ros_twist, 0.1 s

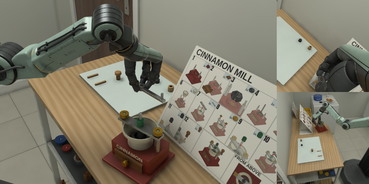R 563 -514 186, 0 0 -100, 100 2 0, 14, tips 19 39 149, 31 72 150, 8 72 149, -13 51 68. Base. Camera 47 -1087 668, 55 63 -55, 75 -66 0

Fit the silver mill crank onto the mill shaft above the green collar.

twist: {linear: {x: -0.155, y: -0.170, z: 0.049}, angular: {x: 0.00, y: -0.05, z: 0.15}}
gripper: {position: 0.000}
thumb: {thumb_x: 0.000, thumb_y: 0.000, thumb_z: 0.000}
index: {index_x: 0.000, index_y: 0.000, index_z: 0.000}
middle: {middle_x: 0.000, middle_y: 0.000, middle_z: 0.000}
ring: {ring_x: 0.000, ring_y: 0.000, ring_z: 0.000}
cmd_vel: {linear: {x: 0.000, y: 0.000}, angular: {z: 0.00}}
